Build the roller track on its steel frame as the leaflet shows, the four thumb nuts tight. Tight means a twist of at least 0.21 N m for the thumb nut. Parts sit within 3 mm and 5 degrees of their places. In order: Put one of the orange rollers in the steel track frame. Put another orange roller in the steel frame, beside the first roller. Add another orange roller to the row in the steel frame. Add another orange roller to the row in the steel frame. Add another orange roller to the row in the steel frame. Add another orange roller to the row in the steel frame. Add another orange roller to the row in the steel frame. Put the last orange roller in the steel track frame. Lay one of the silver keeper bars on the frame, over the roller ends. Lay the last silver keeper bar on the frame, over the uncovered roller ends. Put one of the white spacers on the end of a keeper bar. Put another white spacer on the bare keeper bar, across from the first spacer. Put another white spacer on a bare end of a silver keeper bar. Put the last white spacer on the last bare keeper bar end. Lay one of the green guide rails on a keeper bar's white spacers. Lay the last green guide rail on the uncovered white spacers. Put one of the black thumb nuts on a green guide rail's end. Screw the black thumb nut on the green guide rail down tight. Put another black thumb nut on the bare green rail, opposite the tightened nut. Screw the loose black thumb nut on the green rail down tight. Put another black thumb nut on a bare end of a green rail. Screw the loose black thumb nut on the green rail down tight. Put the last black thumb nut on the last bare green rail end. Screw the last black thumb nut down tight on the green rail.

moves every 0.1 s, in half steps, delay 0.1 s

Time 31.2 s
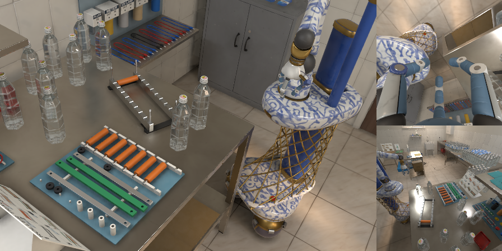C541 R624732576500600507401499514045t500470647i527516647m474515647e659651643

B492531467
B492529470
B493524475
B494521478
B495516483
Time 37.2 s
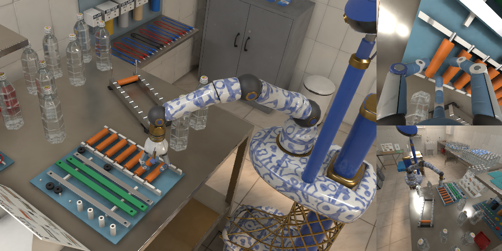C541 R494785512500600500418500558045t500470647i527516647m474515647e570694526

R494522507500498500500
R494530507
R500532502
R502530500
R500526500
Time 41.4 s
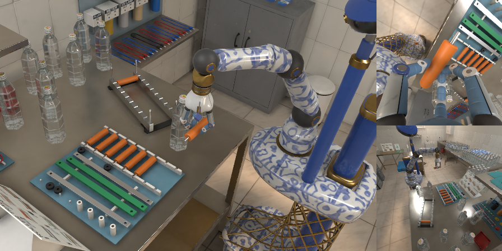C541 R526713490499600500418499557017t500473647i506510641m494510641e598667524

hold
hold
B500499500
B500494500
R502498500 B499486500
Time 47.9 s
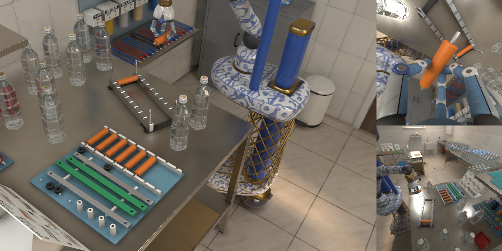C541 R491713636500600500418500558017t500473647i506510641m494510641e564666669

hold
hold
hold
R498502501
R488516505500502500500
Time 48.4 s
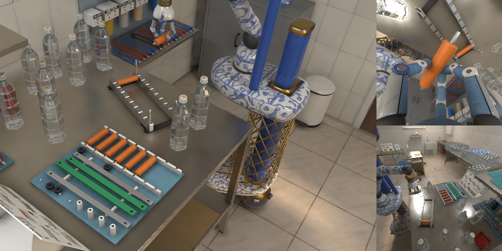C541 R491713636500600500418500558017t500473647i506510641m494510641e564666669

R475536510502504500500
R454562517503508503500
R441586522505512505500
R433598526506516508500
R431604528508518508500
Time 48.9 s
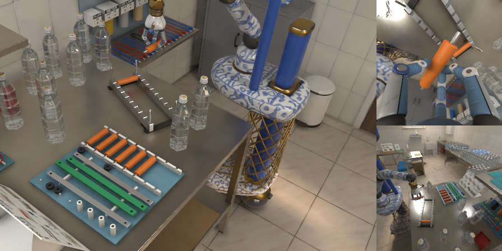C541 R479731641497600504424495565017t500473647i506510641m494510641e557672668

R432608526510520509500
R434612524510522511500
R438610524507520512500
R443612523507518512500
R449612520506516510500
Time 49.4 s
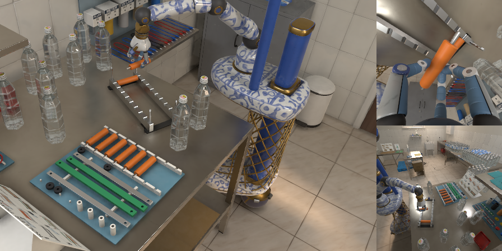C541 R464758648492599512436485576017t500473647i506510641m494510641e547682664

R457608516504514509500
R475584510504510507500
R488556505
R496526501
R500508500500500502500
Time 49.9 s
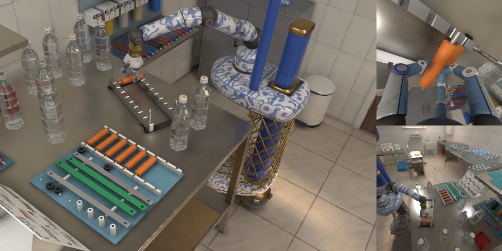C541 R456780651489598517444480580017t500473647i506510641m494510641e539696661

R500500500
R500498500
hold
hold
R500510498
R499522498500502500500
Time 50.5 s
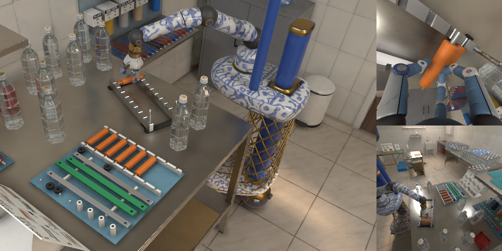C541 R456780651488598517444479580017t500473647i506510641m494510641e539695661

R498528500
R498526500
R500524500
R500518500
R502510500
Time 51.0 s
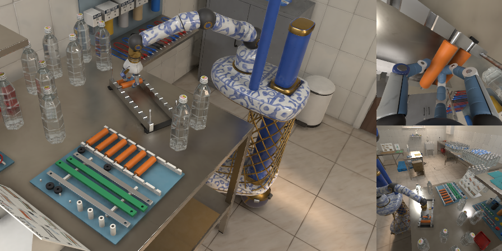C541 R455787651489598517445479581017t500473647i506510641m494510641e537699660

hold
R500498500
hold
R500500500i486488490m513486489
Rt500520492i493492495m506490495
Rt500507497i507501502m492498502
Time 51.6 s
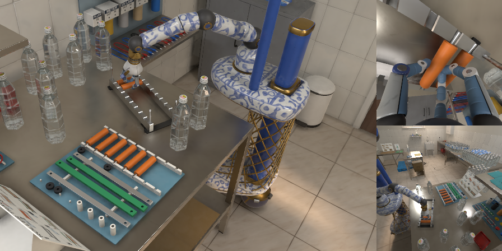C541 R455789651488598517445479581018t500473647i506510641m494510641e537699660

R500500500t500498499i517506505m481504505
Rt500496500i520507505m479505505
R500498500i519506504m481506504
R502494500t500498500i513502502m489503502
R500476502i509502502m496501501
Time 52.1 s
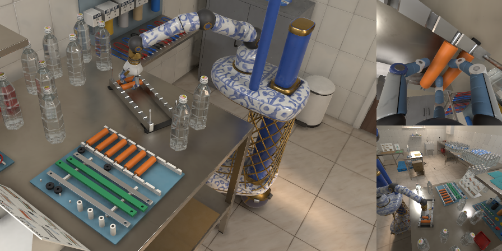C541 R455788651488598517445479581045t500469647i526515646m473515647e537699660

R500454502500498500500m499500500
R501420502499494498500i499500500m502500500
R505392503497490495500t500501500i495499499m503499499
R507376506494486492500
R511370507492482490500
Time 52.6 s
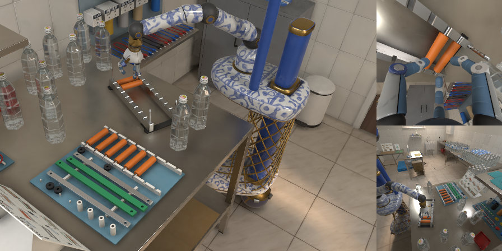C541 R456769651489598515440482578047t500469647i529516647m472516647e540693662

R516368510492480490500i498499500m501500500
R523370514492478490500
R534370519490478489500
R544376523490478489500
R556392533492482492500
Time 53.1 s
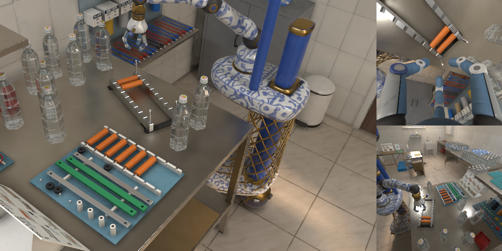C541 R462734654495600505425493566044t500470646i526515647m474515647e543684671

R565410537494484492500
R561438534496490493500
R546470524497494495500
R526490513
hold
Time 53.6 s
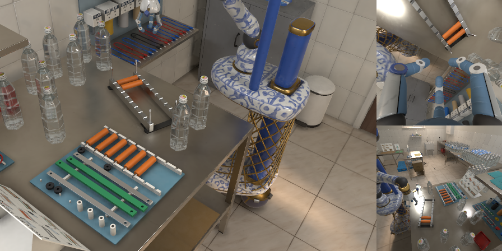C541 R476717662499600500419499558044t500470646i526515647m474515647e555669679

hold
hold
hold
hold
B496500500
B488499500
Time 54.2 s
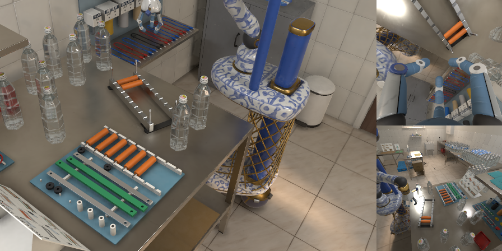C541 R477717662500600500419500558044t500470646i526515647m474515647e555670679

B478499500
B469498500
B461498499
B454497499
B448497499
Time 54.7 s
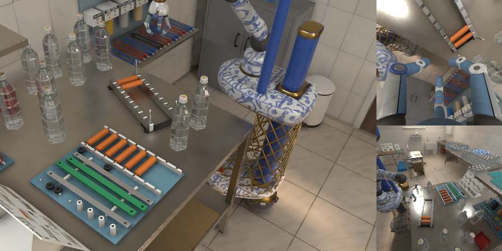C541 R490717654500600500419500558044t500470646i526515647m474515647e571670669

B441497499
B435497499
B433496499
B431496499
B429496499
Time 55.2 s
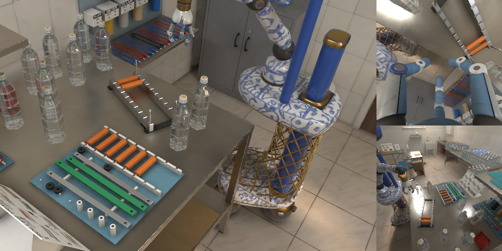C541 R514717638500600500419500558044t500470646i526515647m474515647e593670655

B429496499
B431496499
B432496499
B437496499
B441497499
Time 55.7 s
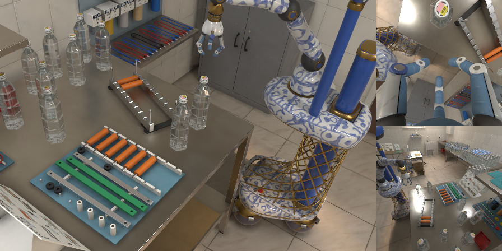C541 R546717619500600500419500559044t500470646i526515647m474515647e625670635

B447497500
B455497500
B462498499
B471499499
B479499500
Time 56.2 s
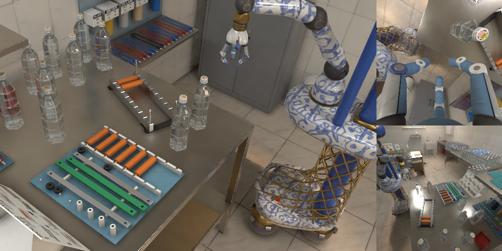C541 R569717605500600500419500559044t500470646i526515647m474515647e647670621

B488499500
B496500500
B500504500
B501508500
B501513500
